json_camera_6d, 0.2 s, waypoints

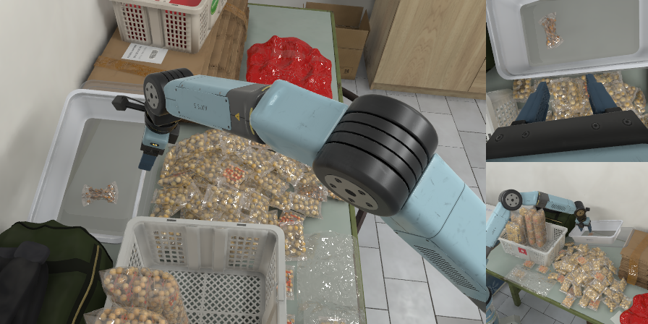R -220 -21 1005, -37 51 78, 4 -83 56, 60. Camera 936, 5 -68 -73
{"arm": {"position": [-0.220, -0.021, 1.005], "rotation": [-0.929, -0.236, -0.285, 0.038, -0.827, 0.561], "gripper": 0.060}}

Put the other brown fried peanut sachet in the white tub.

{"arm": {"position": [-0.164, -0.021, 1.013], "rotation": [-0.929, -0.253, -0.269, 0.055, -0.814, 0.578], "gripper": 0.060}}
